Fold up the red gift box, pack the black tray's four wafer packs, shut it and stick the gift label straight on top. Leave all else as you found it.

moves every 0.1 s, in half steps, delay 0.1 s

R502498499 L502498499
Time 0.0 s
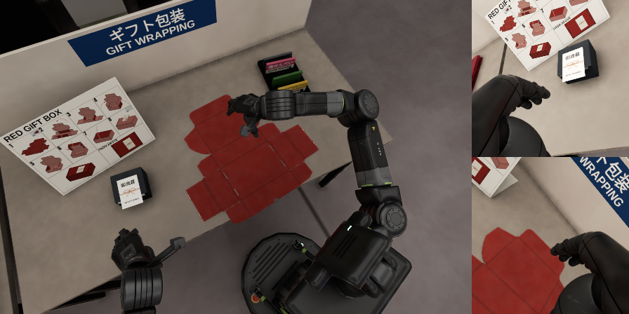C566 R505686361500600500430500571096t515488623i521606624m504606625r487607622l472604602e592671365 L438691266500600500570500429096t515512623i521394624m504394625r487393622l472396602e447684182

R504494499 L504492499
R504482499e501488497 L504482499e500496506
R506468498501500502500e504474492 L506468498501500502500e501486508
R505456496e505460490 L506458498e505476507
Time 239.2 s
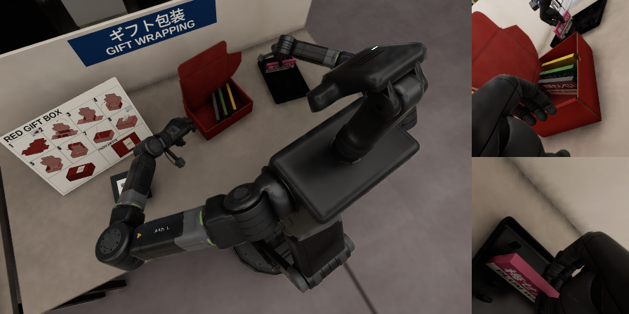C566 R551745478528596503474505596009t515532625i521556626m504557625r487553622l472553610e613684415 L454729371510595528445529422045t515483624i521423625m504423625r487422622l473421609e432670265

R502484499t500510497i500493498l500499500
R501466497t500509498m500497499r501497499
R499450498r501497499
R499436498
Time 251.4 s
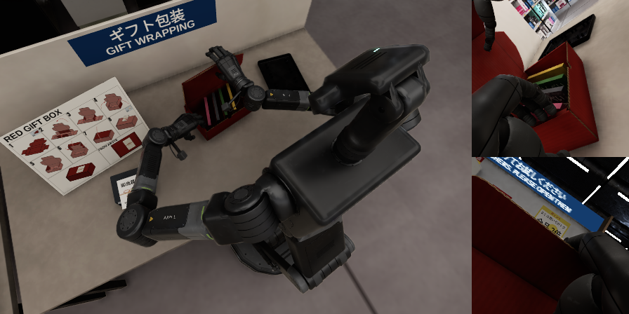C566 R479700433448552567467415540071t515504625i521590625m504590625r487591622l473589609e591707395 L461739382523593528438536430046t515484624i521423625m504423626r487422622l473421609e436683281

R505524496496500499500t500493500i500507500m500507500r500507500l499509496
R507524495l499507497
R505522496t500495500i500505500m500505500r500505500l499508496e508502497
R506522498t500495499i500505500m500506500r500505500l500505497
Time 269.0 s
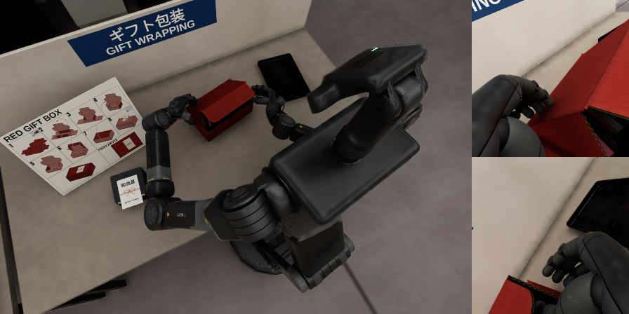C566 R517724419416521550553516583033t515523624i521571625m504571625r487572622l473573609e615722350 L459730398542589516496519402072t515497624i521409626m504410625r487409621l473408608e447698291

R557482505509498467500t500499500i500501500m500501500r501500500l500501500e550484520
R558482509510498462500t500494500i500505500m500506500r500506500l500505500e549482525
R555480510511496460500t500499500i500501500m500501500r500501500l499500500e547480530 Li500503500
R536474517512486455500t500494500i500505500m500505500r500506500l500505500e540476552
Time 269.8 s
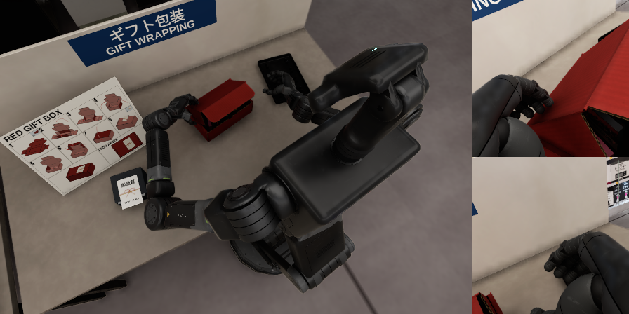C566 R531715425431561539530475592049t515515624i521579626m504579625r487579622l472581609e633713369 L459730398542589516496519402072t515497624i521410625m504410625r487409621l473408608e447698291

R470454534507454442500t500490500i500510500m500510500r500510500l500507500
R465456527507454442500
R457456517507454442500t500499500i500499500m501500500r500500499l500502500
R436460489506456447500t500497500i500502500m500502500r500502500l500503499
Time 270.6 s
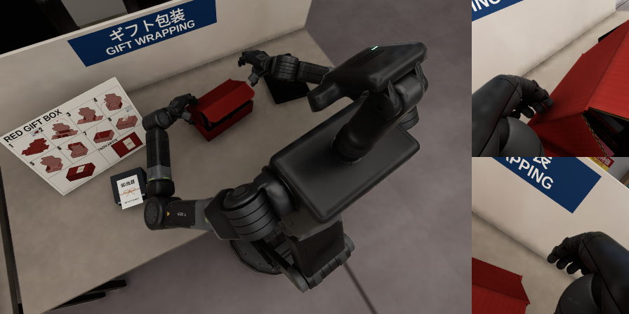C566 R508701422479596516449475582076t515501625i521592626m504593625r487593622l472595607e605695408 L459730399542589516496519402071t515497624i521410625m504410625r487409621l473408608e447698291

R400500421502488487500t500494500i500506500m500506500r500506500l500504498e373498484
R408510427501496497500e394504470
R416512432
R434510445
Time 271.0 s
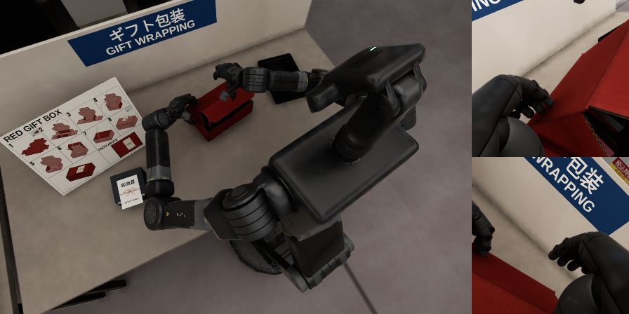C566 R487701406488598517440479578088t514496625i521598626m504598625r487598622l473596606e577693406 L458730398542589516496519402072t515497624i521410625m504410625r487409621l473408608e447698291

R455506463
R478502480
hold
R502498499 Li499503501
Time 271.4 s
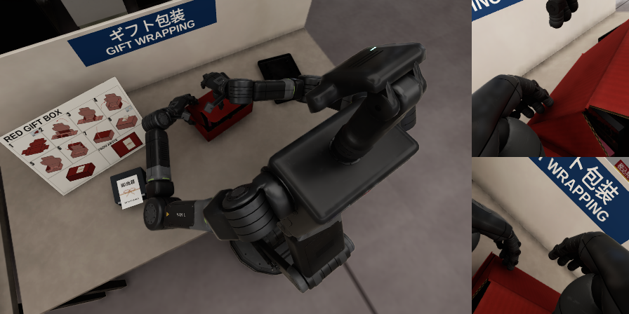C566 R478703399488598517441479578088t515495625i521598626m504598625r487599622l473596606e566693401 L458730398542589516496519402072t515497624i521410625m504410625r487409621l473408608e447698291

hold
hold
R503508497497498499500
R506520494497498497500
R509532490496498495500
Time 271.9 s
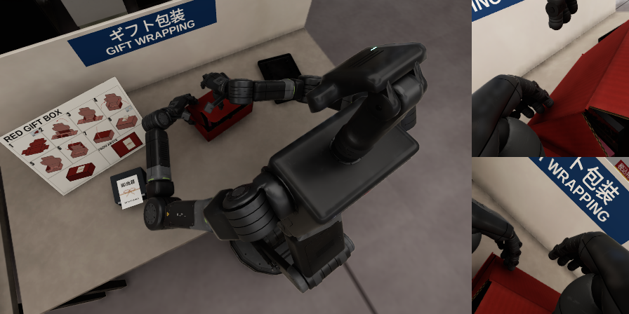C566 R478704399487598516440480577088t514495625i521598626m504598625r487599622l473596606e566694400 L458730398542589516496519402071t515497624i521410626m504410625r487409621l473408608e447698291

R510540486494496496500
R510542486 L496492501498498501500i500502500
R510538488501498502500e518514496 L489482506498494501500
R511534490t501499500 L476490523491490505500
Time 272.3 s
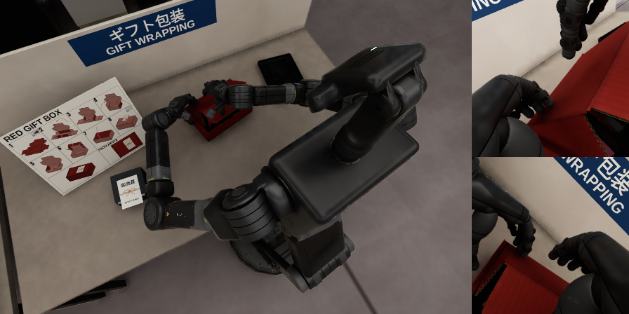C566 R480712397490599513438484577088t514496625i521598626m504598625r487599622l473596606e569697398 L458729399542589515496519402071t515497624i521411626m504410625r487409621l473408608e447697291

R509528490 L467512544480490509500i500499499
R508518493501500502500 L464532553476490509500
Rm500499500r500499500l499501500 L469544549476490509500i500498500
R502502499506500504500t500501500r500498500 L479554531484492508500
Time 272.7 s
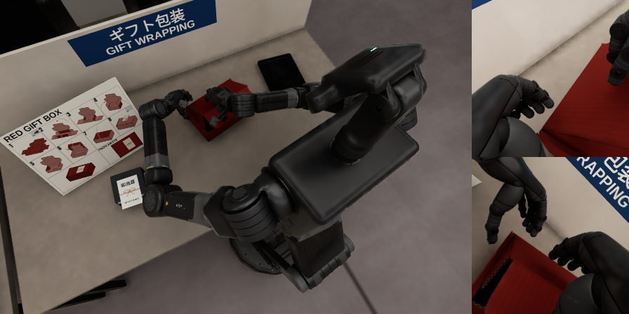C566 R481718395489598514438482576087t515496625i521598626m504598625r487599622l473596606e572700398 L451732406537592508503507400071t515497624i521411625m504410625r487409621l473408608e447694302

R501502497512500509500t500509501i500496501m500497500r500497500l499500500 L495558510493496505500
R504508499521500518500t501518502i500491501m500495500l500499500 L507544491
R503512501530500525500t501526501i500487501m500493500r500496500l500498501 L517520481
R499516504536500530500t501522500l500498501e532516495 L513504483
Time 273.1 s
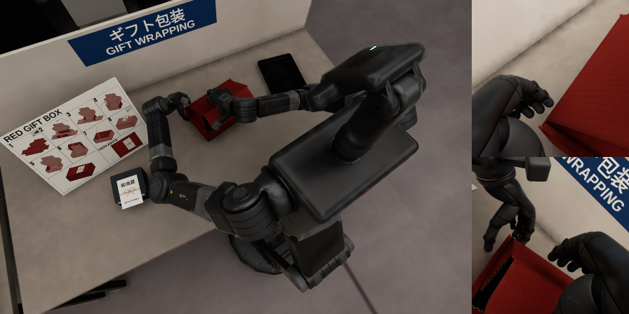C566 R481719395480595524440469574073t516505626i521591627m504594625r487596622l472596607e576702397 L449744409535594502506499400072t515497624i521410626m504410625r487409621l473408608e450695307

R498518507539500531500t501522498i500490500m500494500e528514494
R494520513527500522500t501511498i500495500r500496500l500496502e518510496 Li501506500
R489524517510500509500t500503498i500497499m500497500r500493500l500493502e505504496
R485526522494500496500t500504498i500492499m500491500r500488500l500489501 Li502508501
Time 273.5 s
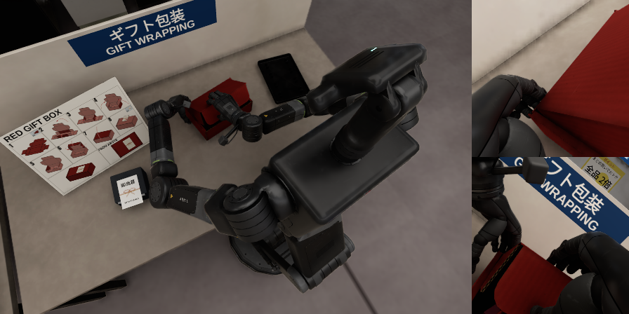C566 R479722397464583544448444564052t515519625i521584627m504587625r487591622l472592608e580704396 L450744407534594502507500400074t515497624i520405625m504410625r487409621l473408608e450696306

R483526525485500486500t500501499i500494499m500493500r500488500l500488500 Li502509501
R485522524479502482500t501500500i500498500l500493500 Li502509501
R488518521475502479500t501500500r500496500 Li502510501
R491518516479500482500t501501500i500501500m500501500r500499500 Li502511501
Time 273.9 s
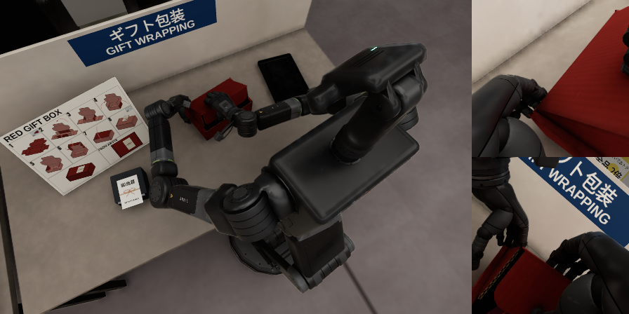C566 R476727400471589536444454569051t515514624i521581626m504581625r487579622l472579609e578703396 L450744407534594502507500400074t515497624i521406625m504410625r487409621l473408608e450695306

R495522510488500490500t501502500 Li502512501
R501524504491500493500t501503500
R504522501488500491500i500501500 Li501512501
R504520501t500505500 Li501513501
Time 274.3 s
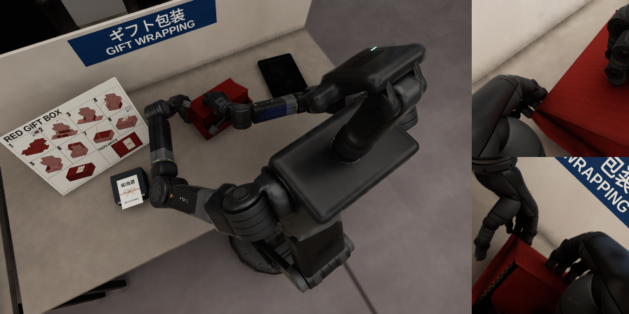C566 R475730401479594527440466573059t515508625i521581625m504582625r487578621l473579609e575702396 L450744407534594503507500400073t515497624i521407625m504410625r487409621l473408608e450695306

R503514501494502496500e497496503 Li501514501
Rt500506500 Li501514501
Li501515501
Rt500506500
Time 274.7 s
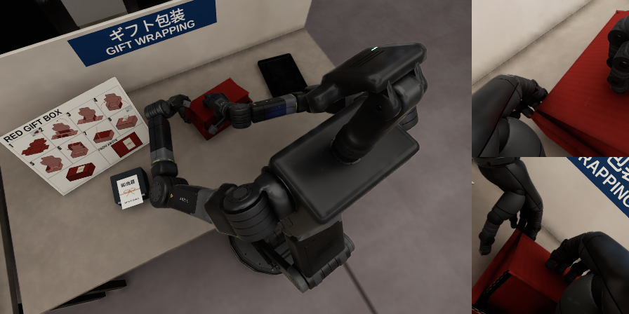C566 R476732401481595524440469574062t515506625i521581625m504583625r487578621l473579609e575702397 L450744408534594503507500400073t515497624i521407625m504410625r487409621l473408608e450695306

R506506500494500496500t500503500i500501500m500499500
R509502497494500494500t500501500m500501500 Li501515500
R513500495492500494500t500499500i500501500m500501500r500501500l500501500 Li501515500
R516496492492502494500i500502500m500502500r500502500l500503500 Li501512500
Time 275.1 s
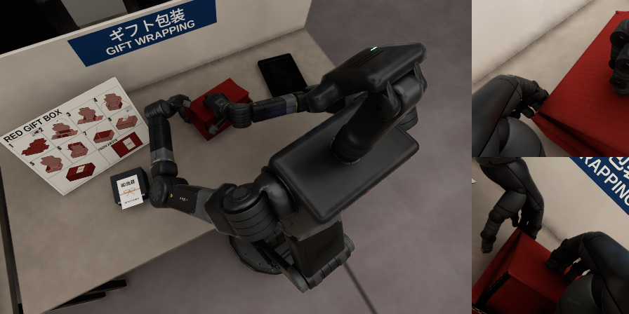C566 R476732400482596523439471574065t515503624i521581625m504584625r487579622l473579609e575702397 L450744408534594503507500400071t515497624i521411626m504410625r487409621l473408608e450695306

R517496489491502493500t501501500i500503500m500502500r500502500l500503500
R519496487490500491500t501499500i500504500m500504500r500504500l500504500 Li500505500
R516504486485500486500t501493500i500514500m500511500r500513500l500510499 Li499502500
R513518489479502482500t500492500i499515500m500513500r500519500l500513497 Li499498500
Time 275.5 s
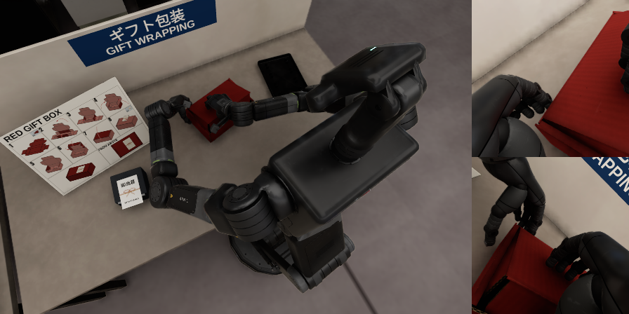C566 R479731398486598517438478575070t515501624i521586625m504588625r487582622l473583609e576702397 L450744407534594502506500400066t515497624i522420626m504410625r487409621l473408608e450696306

R510526492476502481500t500496500i499514499m500511500r500516499 L492490501i499496500
R507526495479500484500i499509498m500506500r500506499l500507497 L477480502i500495500
R504524499486500490500i500502500m500503501r500499500 L473454495i500493499
R503520501i500496501 L477428483i500494499
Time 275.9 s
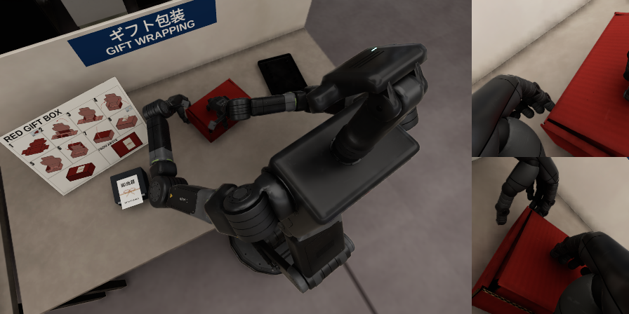C566 R482735395498600502437497578093t515495624i520604624m504602624r487601621l473596607e574702396 L447742407534594502506500400069t515497624i521415626m504410625r487409621l473408608e448694306

R503512501497500497500m500501501 L484424480i500496500
Ri501496501m500501501 L491442482
Rm500500501 L497468491
Rm500499501
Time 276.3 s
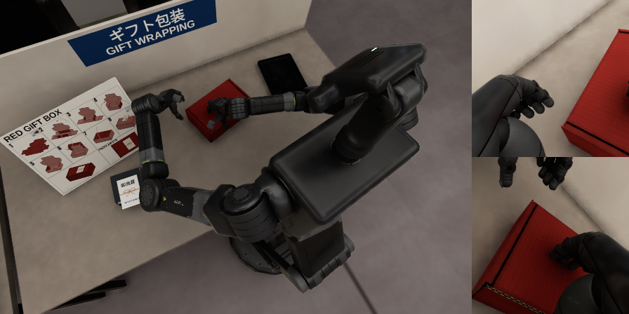C566 R482737395500600501437499578091t515495624i521599625m504602625r487599622l472599605e574702396 L444729404534594502506500400071t515497624i521410625m504410625r487409621l473408608e444690303

Rm500498501 L503496501
Rm500498501
Rm500498501
Rm500497501
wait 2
Rm500496501 L504498501
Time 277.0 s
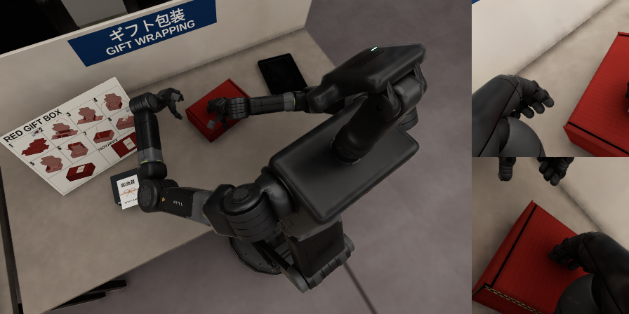C566 R481737395499600501437498578090t515495624i521598626m504601625r487599622l472599605e573702396 L444728403534594502506500400071t515497624i521410626m504410625r487409621l473408608e444690303

hold
Rm500496501
Rm500495501
R504502499t500503500i500497499r500498500l500498501 L501496496
R504486499t500506501i500498500m500498500 L498496482503500503500
R504466501497498499500t500514501i499494501m500495500r500496500l500496502e497486514 L490494461508500504500t500496500i500503500m500503500r500504500l500503501
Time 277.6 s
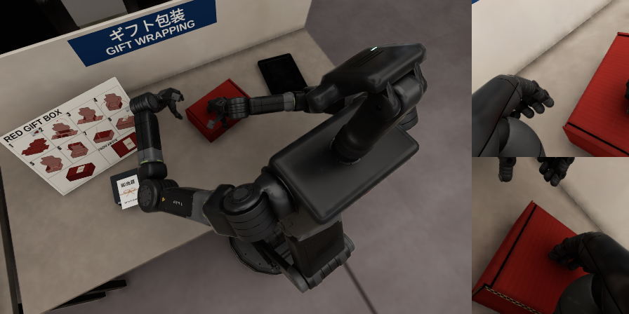C566 R481736396500600501437499578086t515497624i521596625m504600625r487598622l472598606e573702396 L444728403534594502506500400071t515497624i521410626m504410625r487409621l473408608e443690301

R506446506498492501500t501524501i499489502m500493500e501476525 L482494432513500506500t500494500i500502500m500501500
R512444517500482500500t501521500i500489501r500495500l500496502 L474492409517500507500t500498500i499500500r500501500l500504501
R520464531500468500500t500493499i500503499m500498500r500497500l500498501 L470492394520500508500t500497500i500504500m500504500r500503500e487490369
R526484544500456500500t499487499i500504499m500496500r500495500l500496502 L468492388522500509500t500492500i500504500m500503500r500505500l500504500
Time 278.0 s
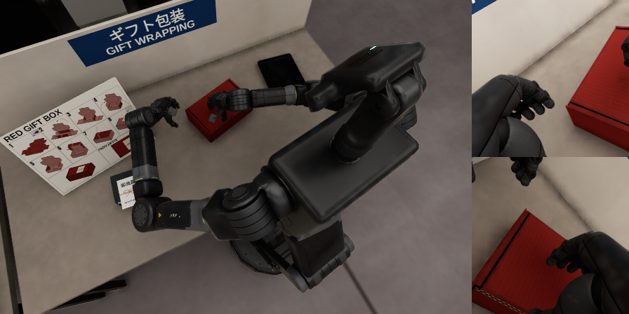C566 R483728397500600500432500573056t516518626i521586627m504592625r487594622l472595607e574698400 L439727390530595510506509401066t515492624i521412626m504412625r487412621l473411609e441691286

R529496551499452498500i500502499 L468492386522500509500t500499500i500499500m500501500r500501500l500501500
R530496553499450498500t500499499m500495500r500495500l500496501 L468492386522500509500t500496500i500503500m500504500r500504500l499504500
R529498551498450501500i500498500m500496500l500497501 L466492387522500509500i500504500m500505500r500504500
R528496549498452501500t500504500i500497500m500495500r500495500l500496500 L466492387522500507500t500496500i500504500m500505500r500505500l500503500
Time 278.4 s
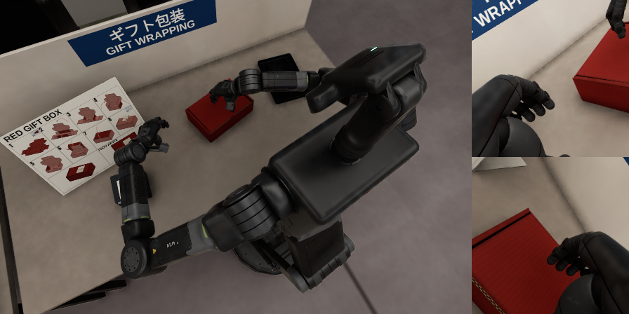C566 R489726408501600501409501542066t515507624i521589626m504587625r488587621l473589609e589691411 L431725364523593528505528404057t515488624i521416626m504416625r487417621l473417610e442682250

R527498546500454500500t500504500i500497500 L469494394520500508500t500497500i500505500m500505500r500504500l500503500
R526496548500454500500t500504500i500497500m500496500r500496500l500496500 L469494396520500508500t500496500i500505500m500505500r500504500l500503500
R528498547500454500500t500504500i500497500m500496500r500496500l500497500 L469496396520500508500i500505500m500505500r500504500l500503500
R529496551500452500500t500504500i500495500m500496500r500496500l500496500 L467496389520500508500t500497500m500501500r500505500l500504500
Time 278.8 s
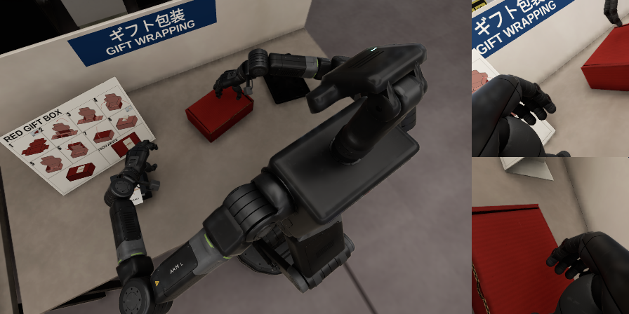C566 R493726417501600500401501513059t515511624i521586626m504583625r488583621l473585609e595686415 L425724345518590541503541409048t515484624i521421626m504422625r487422622l473420610e449678236

R530496553500448500500t500504500i500497500m500496500r500496500l500496500 L464496381522500509500t501488498i500507499m500503499
R529496551500448500500t500504500i500496500m500496500r500496500l500496500 L464496381522500509500t500498500i500504500m500504500r500503500e576540469
R528498549500450500500t500504500i500496500m500496500r500496500l500496500 L465498383522500509500t500497500i500505500r500504500l500503500e559532481
R526498550500450500500t500504500i500495500m500495500r500495500l500496500 L465498383522500509500m500504501l500503500e545526490
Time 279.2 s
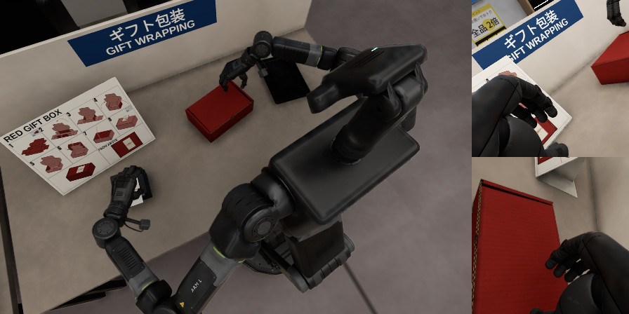C566 R499725428501600501403501477049t515515624i521581626m504578625r488578622l473580609e596680418 L417722321511583555500555417034t516476623i521428625m504426625r487427622l473424610e466686226

R526498550500450500500t500504500i500495500l500497500 L467498391522500507500t500496500i500503500m500501500l500503500e531522497
R526496550500452500500t499500500i500497500m500499500 L471498400519500506500t500501500i500501500m500501500l500500499e515514501
R522498539500460500500t500508499i500495499m500497499 L479500423514500503500t500498500i500503500m500502500l500501500e506508504
R516498526500472500500t500501500i500497500m500499500 L488500449510500503500t501489498i500507499m500504499l500501500e499504504
